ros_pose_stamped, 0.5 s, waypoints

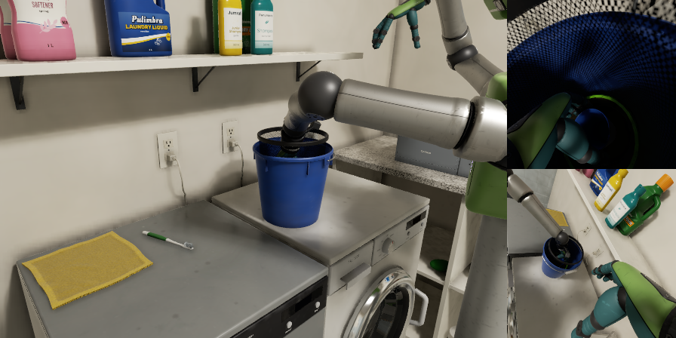R 379 -230 538, 0 0 -100, 89 45 0, 96, tips 15 -12 123, 21 106 124, 4 106 125, -13 107 122, -28 104 102. L 600 -3 107, -31 -4 -95, -91 30 29, 86, tips 15 3 125, 21 -98 126, 4 -99 126, -12 -96 122, -28 -97 106. Camera 102 969 544, 52 -78 -33, -83 -56 0
right_pose: {position: {x: 0.3794, y: -0.2305, z: 0.5382}, orientation: {x: -0.523, y: -0.852, z: 0.000, w: 0.000}}
right_gripper: {position: 0.0960}
right_thumb: {thumb_x: 0.0149, thumb_y: -0.0120, thumb_z: 0.1231}
right_index: {index_x: 0.0211, index_y: 0.1056, index_z: 0.1242}
right_middle: {middle_x: 0.0039, middle_y: 0.1063, middle_z: 0.1253}
right_ring: {ring_x: -0.0125, ring_y: 0.1067, ring_z: 0.1216}
right_little: {little_x: -0.0282, little_y: 0.1044, little_z: 0.1022}
left_pose: {position: {x: 0.5999, y: -0.0031, z: 0.1069}, orientation: {x: 0.586, y: -0.794, z: -0.078, w: 0.140}}
left_gripper: {position: 0.0862}
left_thumb: {thumb_x: 0.0150, thumb_y: 0.0028, thumb_z: 0.1247}
left_index: {index_x: 0.0212, index_y: -0.0982, index_z: 0.1255}
left_middle: {middle_x: 0.0038, middle_y: -0.0985, middle_z: 0.1259}
left_ring: {ring_x: -0.0124, ring_y: -0.0957, ring_z: 0.1221}
left_little: {little_x: -0.0279, little_y: -0.0966, little_z: 0.1062}

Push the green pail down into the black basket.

right_pose: {position: {x: 0.3795, y: -0.2304, z: 0.5382}, orientation: {x: -0.523, y: -0.852, z: 0.000, w: 0.000}}
left_pose: {position: {x: 0.5892, y: -0.0004, z: 0.1070}, orientation: {x: 0.579, y: -0.797, z: -0.092, w: 0.147}}
left_gripper: {position: 0.0960}
left_thumb: {thumb_x: 0.0150, thumb_y: 0.0122, thumb_z: 0.1237}
left_index: {index_x: 0.0213, index_y: -0.1062, index_z: 0.1243}
left_middle: {middle_x: 0.0039, middle_y: -0.1060, middle_z: 0.1257}
left_ring: {ring_x: -0.0124, ring_y: -0.1067, ring_z: 0.1211}
left_little: {little_x: -0.0278, little_y: -0.1045, little_z: 0.1023}
